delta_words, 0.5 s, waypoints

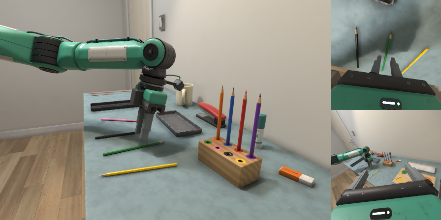R -46 -54 -6, 45 22 87, 88 7 -47, 110. L -63 224 506, -22 97 -10, 44 1 -90, 28. Camera 1050, 0 30 95, 100 0 0

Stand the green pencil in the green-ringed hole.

R right 0 L left 11 down 33 near 5 tipaway 0
